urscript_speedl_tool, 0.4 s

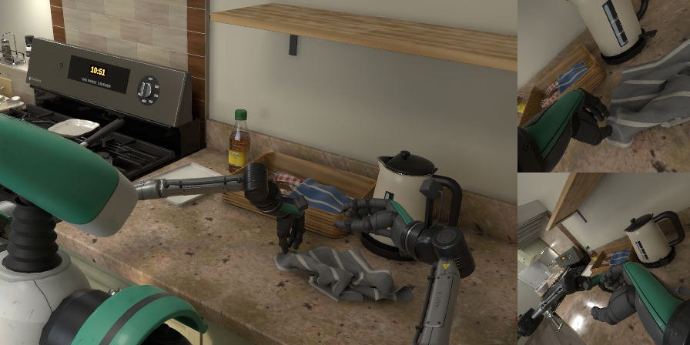R 184 491 889, -89 26 37, 39 1 92, 50, tips 15 14 125, 21 79 126, 4 79 126, -12 80 122, -28 81 109. L 102 686 1090, 5 100 -3, -62 1 -78, 15, tips 14 -32 124, 22 -62 126, 4 -61 125, -13 -61 122, -27 -63 109. Base. Camera 1638, 2 42 91, 100 -4 0

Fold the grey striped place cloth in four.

speedl(in_tool([0.000, 0.000, 0.000, 0.00, 0.00, 0.00]), a=5) # right
rq_move(123) # right
set_thumb([0.000, 0.000, 0.000]) # right
set_index([0.000, 0.000, 0.000]) # right
set_middle([0.000, 0.000, 0.000]) # right
set_ring([0.000, 0.000, 0.000]) # right
set_little([0.000, 0.000, 0.000]) # right
speedl(in_tool([0.004, 0.023, 0.020, 0.05, -0.02, -0.19]), a=5) # left
rq_move(157) # left
set_thumb([0.002, 0.020, 0.000]) # left
set_index([-0.002, -0.020, 0.000]) # left
set_middle([0.000, -0.023, 0.000]) # left
set_ring([0.000, -0.023, 0.000]) # left
set_little([0.000, -0.023, 0.000]) # left
set_base([0.000, 0.000, 0.000])
